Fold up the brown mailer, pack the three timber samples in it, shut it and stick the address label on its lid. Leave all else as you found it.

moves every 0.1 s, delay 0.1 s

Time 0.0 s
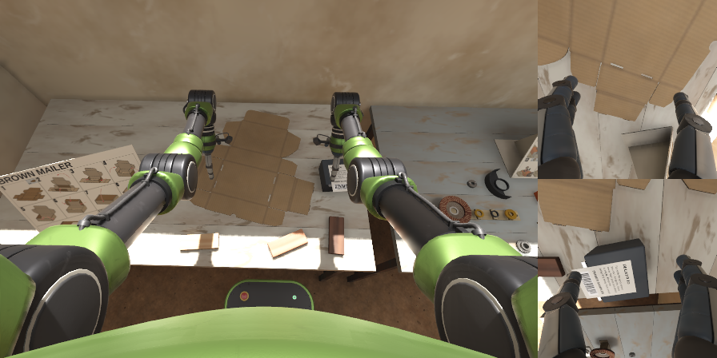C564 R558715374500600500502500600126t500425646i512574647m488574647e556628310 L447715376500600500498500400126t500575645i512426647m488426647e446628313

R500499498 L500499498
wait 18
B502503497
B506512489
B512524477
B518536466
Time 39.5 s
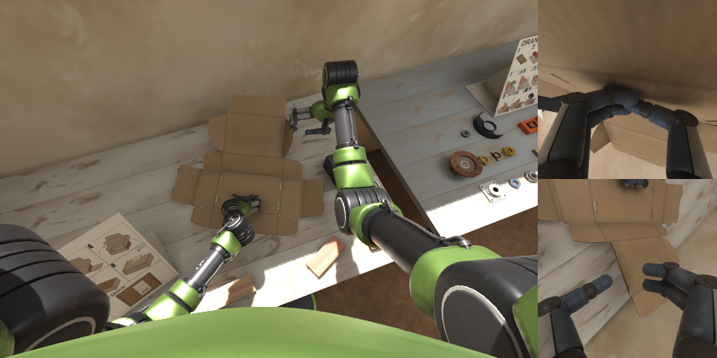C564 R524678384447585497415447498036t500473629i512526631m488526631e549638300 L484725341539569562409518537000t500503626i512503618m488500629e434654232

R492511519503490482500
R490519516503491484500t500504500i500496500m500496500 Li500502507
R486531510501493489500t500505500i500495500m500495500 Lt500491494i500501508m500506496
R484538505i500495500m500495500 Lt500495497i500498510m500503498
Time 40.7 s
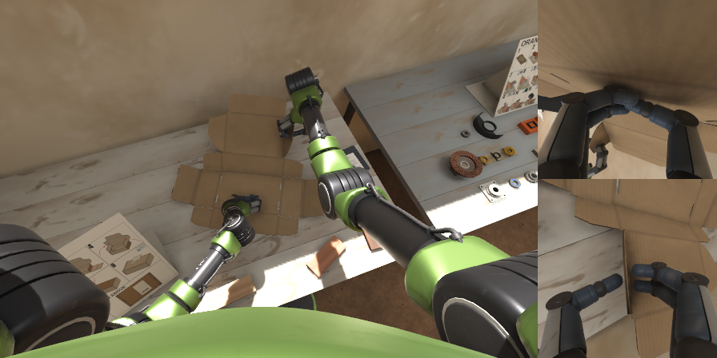C564 R517694389463593494408462488008t500487629i512513631m488512631e541632306 L484725341539569562409518537000t500503626i512503618m488499629e434654232

Rt500505500i500495500m500495500
Rt500505500i500495500m500495500
Rt500505500i500495500m500495500
Rt500502498i500498498m500498498 Lt500489492m500508495
Rt500508494i500494496m500494496 Lt500491494i500501508m500506496
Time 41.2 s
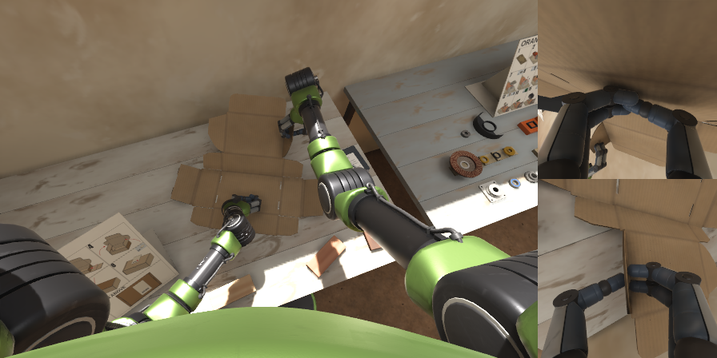C564 R517694389463593494408462488000t500491630i512508631m488508631e541632306 L484725341539569562409518537000t500503626i512503618m488499629e434654232

Rt500513489i500491493m500490493 Lt500494496i500498509m500503498
Rt500514489i500490493m500489493 Lt500498499i500496510m500499500
Ri500489493m500488493 Lt500502501i500494511m500497501
Rt500513491i500489494
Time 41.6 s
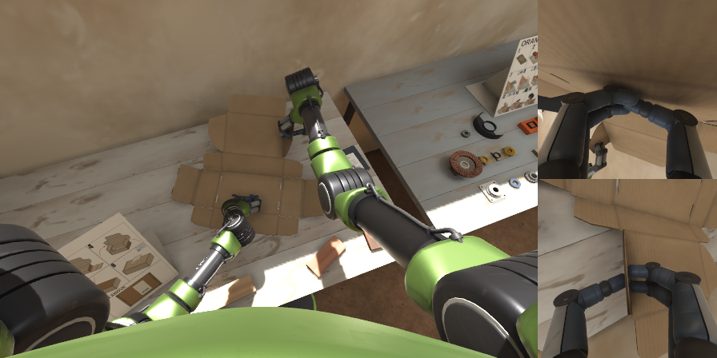C564 R517694389463593494408462488000t500493628i512507630m488507630e541633306 L484725341539569562409518537000t500504627i512503619m488497630e434654232

Lm500498501
R500497496504500500500 L498512498i500493511
R499492487512500500500 L498513498t500498499i500495511m500501499
R497487478518499500500 Lt500492495i500499509m500506496
R497483472522499500500 Lt500488491i500502507m500510493
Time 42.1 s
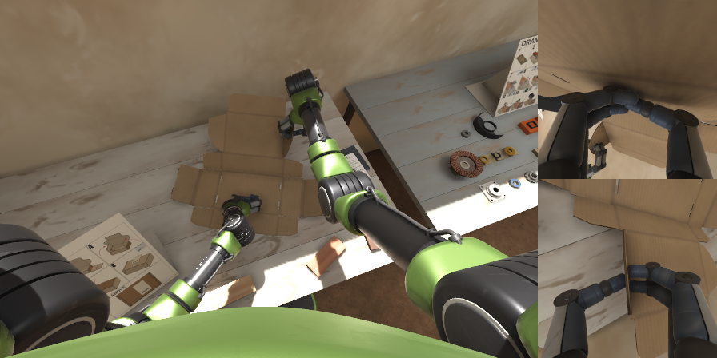C564 R516692386463593503408464484000t500493628i512507630m488507630e542639298 L484725341539569562409518537000t500504627i512503619m488497629e434654232

R496485469523499499500 Lt500488491
R496488468524498499500 Lt500489492
R496490466523498499500 L498513498m500508495
R496492465523497499500 Lt500489492
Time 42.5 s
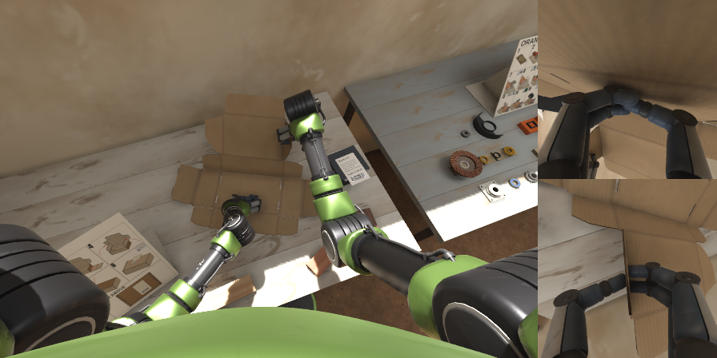C564 R515688376463589527408470473000t500493628i512507630m488507630e545650276 L484725341539568562409518537000t500503626i512503618m488499628e434654232

R496495465523497499500
R496499464523496499500 Lt500491494i500501508m500506496
R496502464523496499500 Lt500494496i500498509m500503498
R496505463523496499500 Lt500498499i500496510m500500501
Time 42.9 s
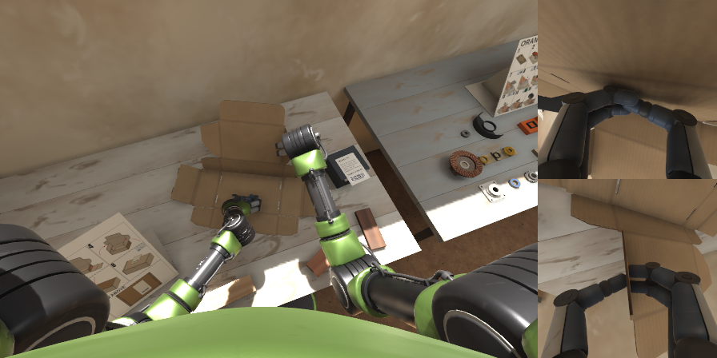C564 R514686365463579548409480463000t500493628i512507630m488507630e551655255 L484725341539568562409518537000t500503626i512503618m488499629e434654233

R496508463523495499500 Lt500502502i500493512m500497502
R496511463523495499500 Lt500502501
R496514464523495498500
R496518466522496497500 Lt500496497i500497510m500503498
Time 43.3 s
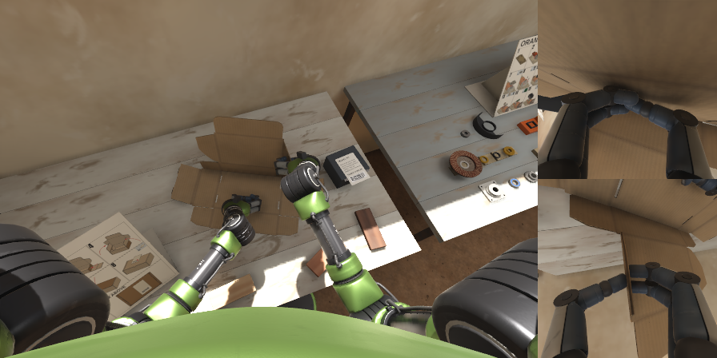C564 R513687354461565566411492455000t500493628i512507630m488507630e561655235 L484725342539568562409518537000t500505628i512503619m488496630e434654233

R496522467522496497500 L498513499500500500500t500490493i500500508m500508495
R496524467522495497500 Lt500487491i500502507m500510493
R496528466521495497500t500512493i500489493
R495531467519496496500
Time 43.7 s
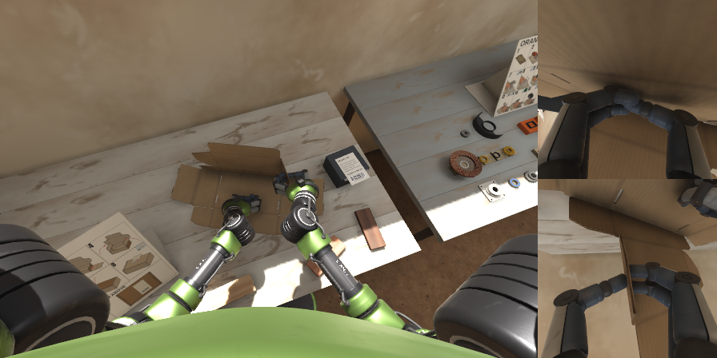C563 R512691344460550577413506452000t500493627i512507630m488507629e572652226 L484725342539568562409518537000t500503627i512503618m488499629e434654233

R495533467516498496500
R495535468513499496500 Lm500508495
R496532473508500496500
R497526479i500488492m500489495 Lt500491493i500501508m500506496
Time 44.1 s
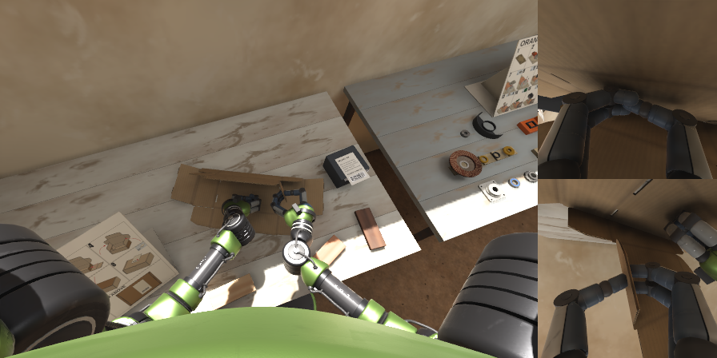C564 R510702332461535585414520452000t500493628i512507631m488507629e578651228 L484725342539568562409518537000t500503626i512503618m488499629e434654233

R499517487500501498500 Lt500494496i500498509m500503498
R500510492 Lt500498499i500496511m500499500
Lt500502501i500493511m500497501
L498513498i500493512m500497501
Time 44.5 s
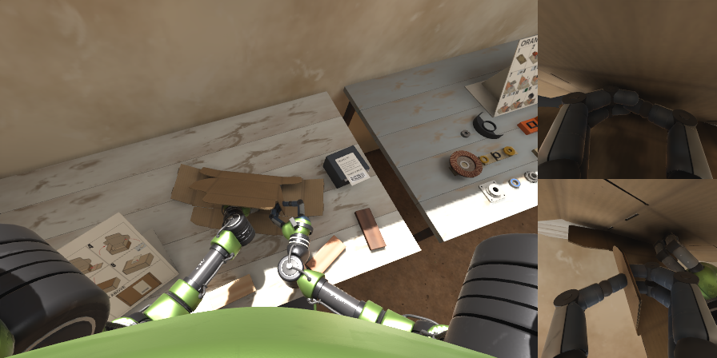C564 R509706329462535586414521453000t500492629i512507631m488507630e579651229 L484725341539569561409518537000t500503627i512503618m488498630e434654232

hold
Rt500513491i500488490 Lt500498499i500495511m500501499
Lt500493495i500498509m500506496
Lt500488491i500502507m500510493
Lt500488491
Lt500489492m500508495
hold
Lt500489493m500508495
hold
R501503497
R501505496 Lt500493495i500500509m500505497
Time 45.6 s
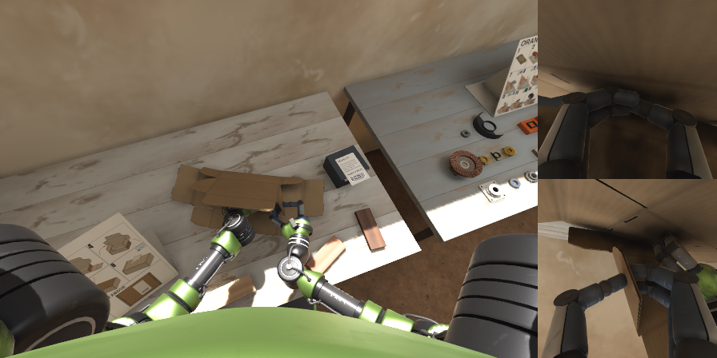C564 R509706328462535586414521453000t500492629i512507631m488507630e579651230 L484725341539569561409518537000t500502627i512503618m488499629e434654233

R500505496500500499500 Lt500496498i500497510m500502499
Lt500501500i500495511m500499500
Lt500502501i500493512m500497501
hold
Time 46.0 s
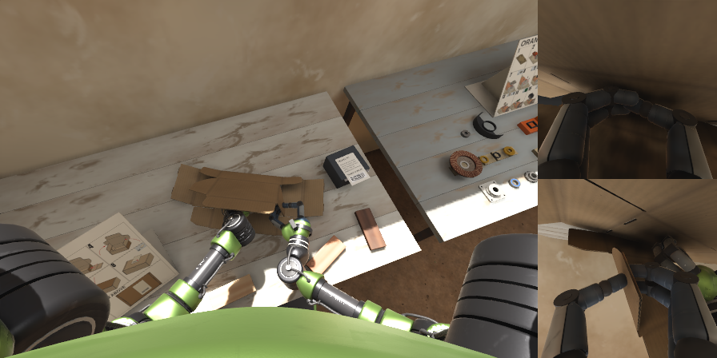C564 R509707328462535586414522453000t500492629i512507631m488507630e579651230 L484725341539569561409518537000t500504627i512503618m488497630e434654233

R501501498i500487489m500490495 Lt500496497i500496510m500503498
Lt500490493i500500508m500508495
Lt500488491i500502508m500510494
hold
Lt500489492i500502508
Lm500508495
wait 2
Lt500491494i500501509m500506496
Lt500495497i500498510m500503498
Lt500498499i500496511m500499500
Lt500502501i500493512m500497501
Lm500497501
hold
Lt500496497i500496510m500503498
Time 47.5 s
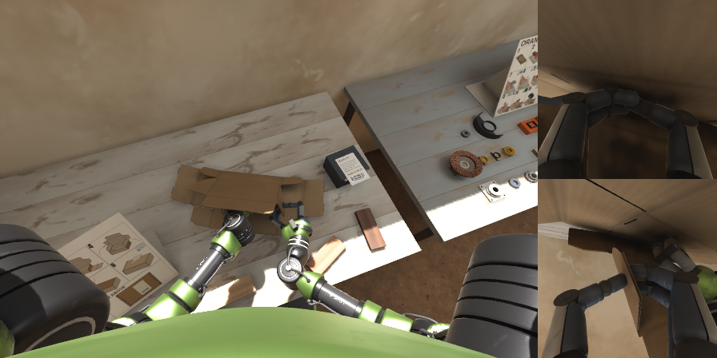C564 R509707328462535586414522453000t500492629i512507631m488507630e579651230 L484725341539569561409518537000t500503626i512504618m488499629e434654233

Lt500491493i500500509m500508495
Lt500488491i500502508m500510494
Rt500512492i500487488m500491495
Lt500489492
R501499500497500500500
R502487510491500501500 Lm500508495
R503472522484501503500 Lt500489493
R504462534479503504500 Lt500491494i500500509m500506496
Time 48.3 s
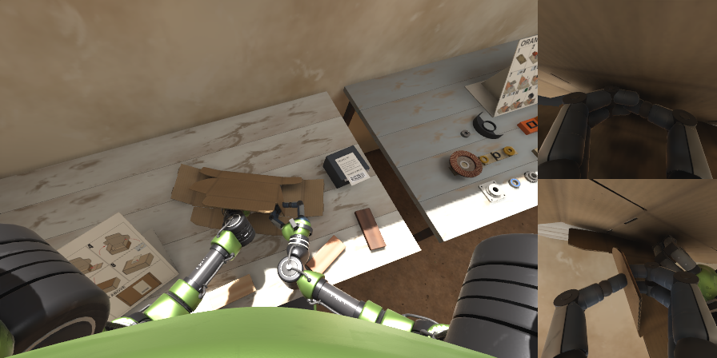C564 R510705329462538584414519452000t500493628i512507630m488507630e579651228 L484725341539569561409518537000t500503626i512504618m488500629e434654233

R505460543476505504500 L497513499t500494496i500498510m500503498
R506464550474504501500 Lt500499499i500495511m500499500
R507469553474501499500 Lt500502501i500493512m500496501
R509476554476494497500
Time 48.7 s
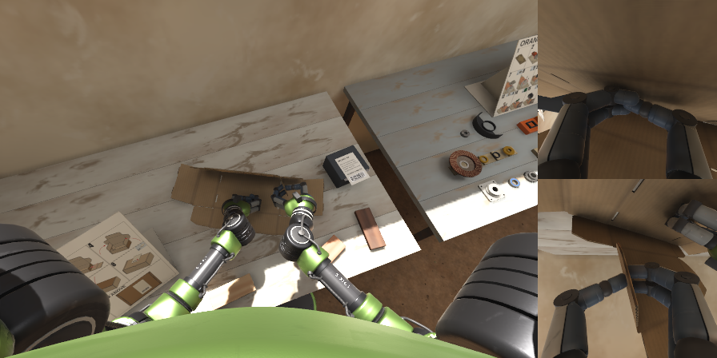C563 R512691345464561571412502453000t500493628i512506629m488507630e568653229 L484725342539568562409518537000t500504627i512504618m488498630e434654234

R511483552480488497500
R513490548485480497500 Lt500496497i500496510m500503498
R514496543491474499500 Lt500490493i500500508m500508495
R513500538495471501500 Lt500488490i500501507m500510493
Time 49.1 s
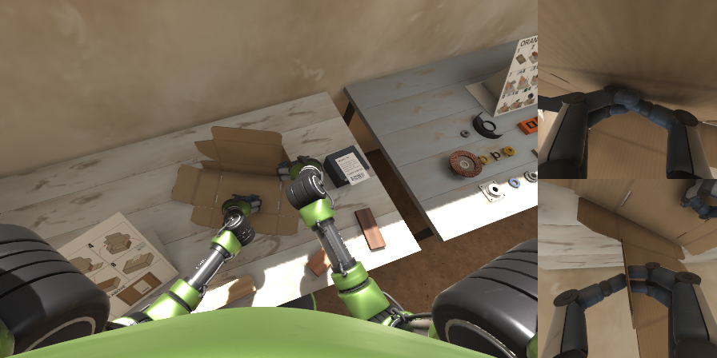C564 R515687358457574552419494441000t500493628i512507628m488507630e556656242 L484725342539568562409518537000t500504627i512504618m488497630e434654233

R512503534498470504500i500487492m500490494 Lt500489491m500509494
R510504531499470506500 Lt500489492m500508495
R508505528500470508500
R507506527500471509500 Li500502508m500508495
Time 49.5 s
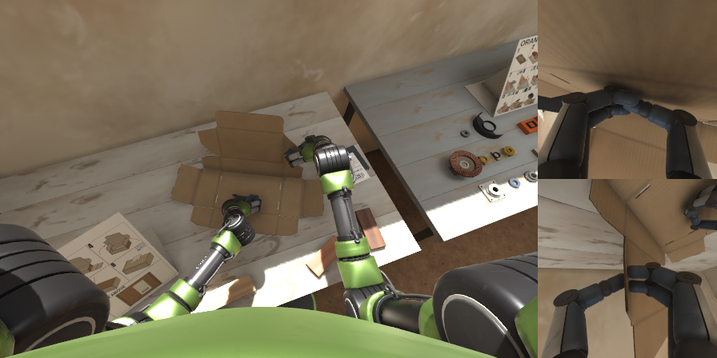C564 R519688369439573530444487418000t500492629i512507628m488507631e554655255 L484725342539569562409518537000t500502626i512503618m488499628e434654233

R505507526501471510500
R503508525501471511500t500513491i500488493 Lt500491494i500501509m500506496
R501509524501473512500 Lt500495496i500498510m500503498
R499507519501478511500 Lt500499499i500495511m500499500
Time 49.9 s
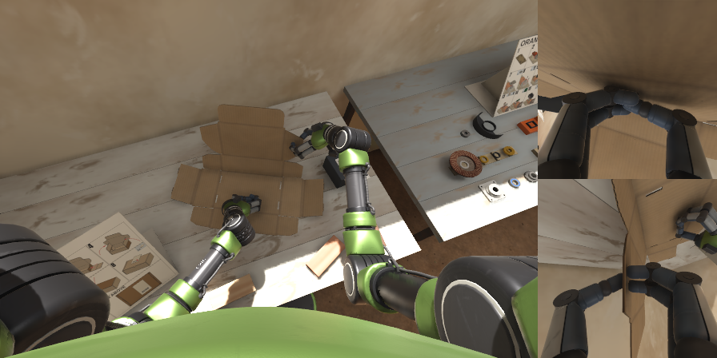C564 R520690376425566507476482405000t500492629i512508627m488507631e556652272 L484725341539569561409518537000t500502627i512504618m488499629e434654233

R498506514501484509500i500488495m500490493 Lt500502501i500493512m500497501
R497503508501490505500 Lt500502501m500497501
R497502504 Lt500499500i500494512m500501500
Lt500493496i500498510m500506497
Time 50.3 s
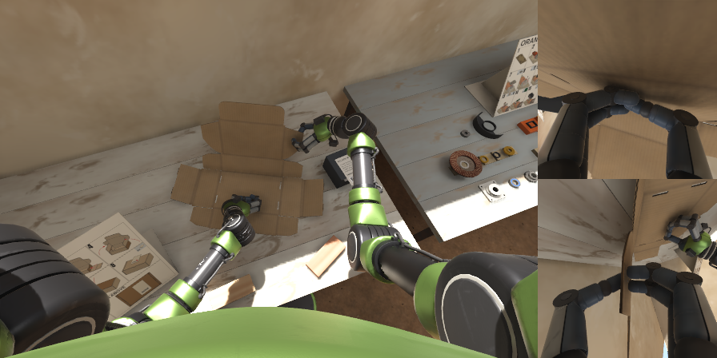C564 R520691380419558492496481402000t500491629i512508627m488507631e557649282 L483725341539569561409518537000t500504627i512504618m488496630e434654233

Rt500514490i500489496 Lt500488491i500501508m500510494
hold
R497501499500502500500t500511493i500492498m500492495 Lt500489492
R497499495499510496500t500504498i500497499m500497498
R498497490497518491500t500499500i500501500m500501500 Lm500508494
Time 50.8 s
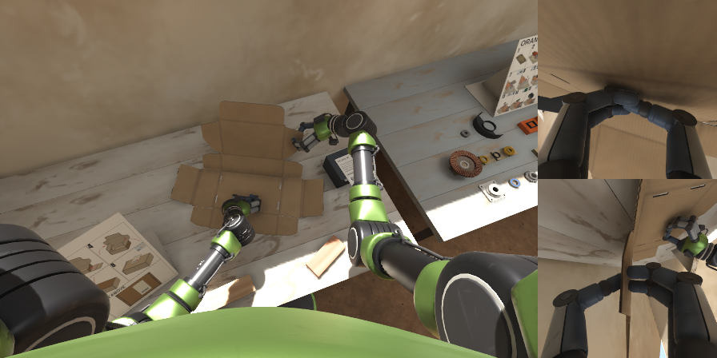C564 R520691380419558492496481402000t500491630i512508627m488507631e557649281 L484725341539569561409518537000t500502626i512504617m488499629e434654233

R501493488497523491500t500498500i500502500m500502500 Lm500508495
R506489489497523494500t500497499i500503500m500504500
R517483492497520498500t500496500i500504500m500505500
R527476494497517500500t500487499i500513501m500513499 Lt500493495i500500509m500505496
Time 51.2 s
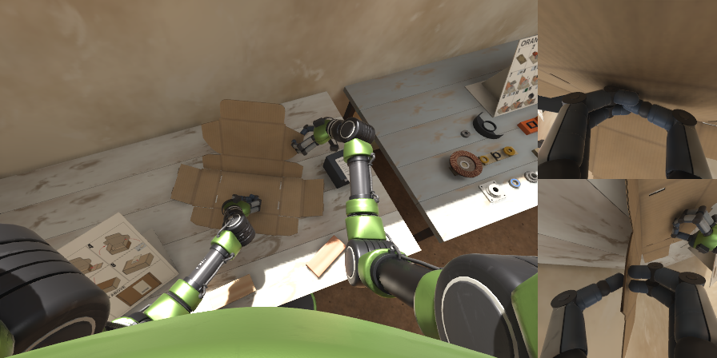C564 R523688377425565510469478408006t500488630i512511628m488510631e556653269 L484725341539569561409518537000t500502626i512503618m488499629e434654233

R534471489498517500500t500482500i500519504m500519500 Lt500497498i500497511m500501499
R534468484500517500500t500482500i500519504m500519500 Lt500501500i500495512m500498500
R524476485501513499500i500512501 Lt500502501i500493512m500497501
R512487491
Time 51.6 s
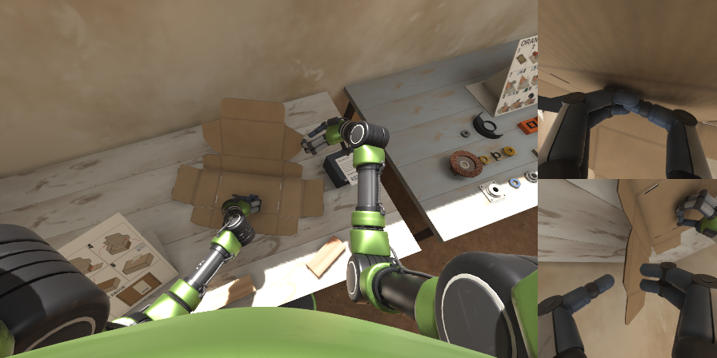C564 R533678373428565524452478415044t500469630i512530631m488530631e556655261 L484725341539569561409518537000t500504627i512504618m488497630e434654233

Ri500502499 Lt500496497i500496511m500503498
R500500501 Lt500491493i500500509m500508495
Lt500488491i500501508m500510494
Lt500489492
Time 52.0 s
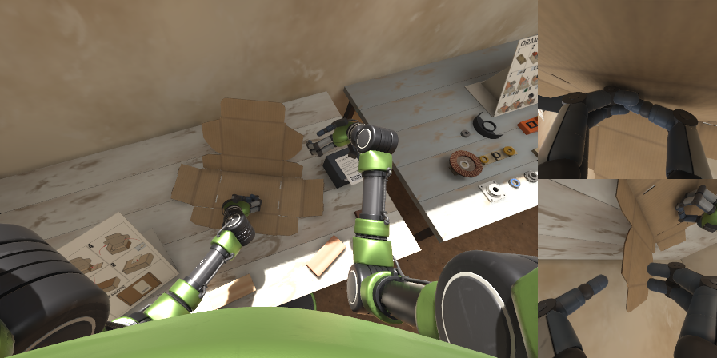C564 R535677372429566525450478416048t500467630i512532630m488532631e556655260 L484725341539569561409518537000t500503626i512504617m488499629e434654233

hold
Lt500489493
R499501502
hold
Lt500490494i500501509
R499501502 Lt500494496i500499510m500504497
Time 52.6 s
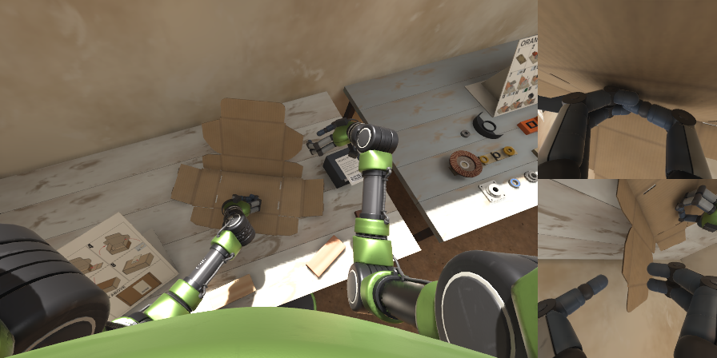C564 R535677372429566525450478416048t500467630i512532630m488532631e556655260 L484725341539569561409518537000t500502627i512503618m488499629e434654233

Lt500498498i500496511m500501499
R499501501 Lt500502500i500494512m500498501
Lt500502501m500497501
Lt500499499i500495511m500500499
R493503496497503500500t500505500i500495500m500495500 L497505498t500493495i500498510m500506496
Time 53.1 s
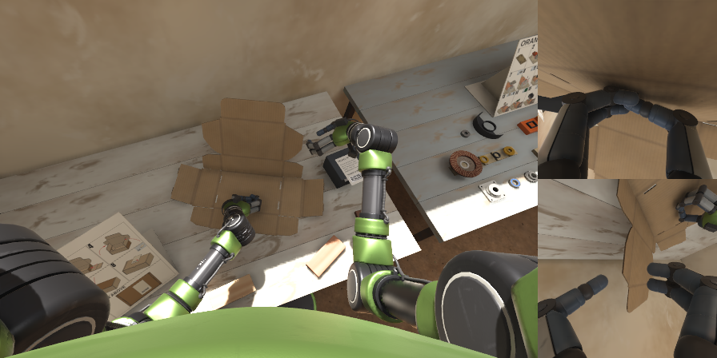C564 R534677373429566525450478416048t500467630i512532630m488532631e556655260 L484725341539569561409518537000t500504627i512503618m488497630e434654233

R482509486492508501500 L497490498t500488491i500502508m500510493
R471516478487513501500t500505500i500495500m500495500 L496481494498494497500t500492493i500498509m500506495
R464522475484516501500t500505500i500495500m500495500 L495478488495483492500t500507499i500487510m500491500
R463526476483517501500t500505500i500495500m500495500 L494481480491474487500t500523502i500469511m500477502
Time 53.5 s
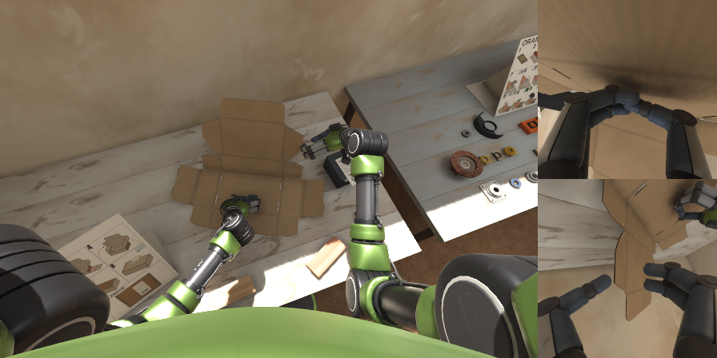C564 R527681366431568525441468426037t500473630i512526630m488527631e555655254 L483721339537569562407521531000t500504627i512504620m488498628e433653229

R463530478483518500500t500505500i500495500m500495500 L493487476489468485500t500527502i500464510m500472502
R464532482484518500500t500505500i500495500m500495500 L493489475487466484500t500521502
R464534485484517500500t500505500i500495500m500495500 L493490476486465484500t500513500i500485501m500486500
R464535488483517501500t500505500i500495500m500495500 L493490476486465484500t500506500
